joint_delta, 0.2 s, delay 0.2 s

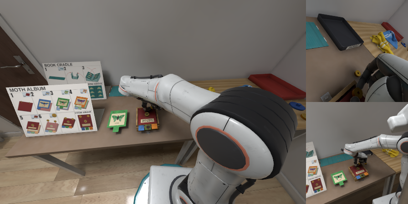R joints -40 5 112 -64 88 87, 494 193 57, 0 0 -100, 54 -84 0, 9, tips 26 45 154, 25 87 155, 9 64 90, -14 60 80, -31 60 73. Torso joints 304. Base. Camera 22 162 594, 71 4 -70, 6 -100 0

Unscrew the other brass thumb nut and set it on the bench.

R514585394497686599503t499498500i500503500m500499500r500499501l501500500 B500500500
